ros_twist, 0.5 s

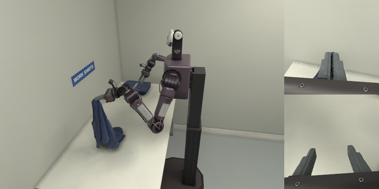R 427 -403 1090, 50 28 -82, 49 -87 0, 60. L 538 354 1293, 94 13 -31, 13 -99 0, 3. Base. Camera -23 1384 1909, 21 -86 -47, -97 -22 -4

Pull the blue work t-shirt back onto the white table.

right_twist: {linear: {x: 0.000, y: 0.000, z: 0.000}, angular: {x: 0.00, y: 0.00, z: 0.00}}
right_gripper: {position: 0.060}
left_twist: {linear: {x: 0.000, y: 0.000, z: 0.000}, angular: {x: 0.00, y: 0.00, z: 0.00}}
left_gripper: {position: 0.000}
cmd_vel: {linear: {x: 0.000, y: 0.000}, angular: {z: 0.000}}
